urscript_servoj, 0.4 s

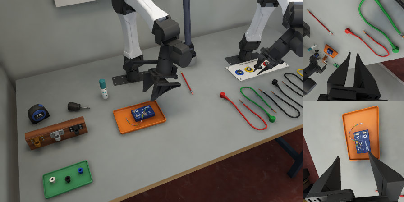R joints 22 -6 114 66 108 -76, 332 -289 126, 20 -25 -95, -97 -16 -17, 72. L joints 15 14 84 78 57 -41, 351 152 153, -8 -54 -84, 82 44 -36, 16. Camera 1023 -448 751, -71 17 -68, 26 97 -2
servoj([0.3906, -0.1043, 1.9898, 1.1583, 1.8840, -1.3334]) # right
rq_move(9) # right
servoj([0.2570, 0.2432, 1.4623, 1.3584, 0.9953, -0.7074]) # left
rq_move(201) # left

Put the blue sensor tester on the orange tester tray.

servoj([0.3906, -0.1089, 1.9731, 1.2327, 1.8840, -1.3334]) # right
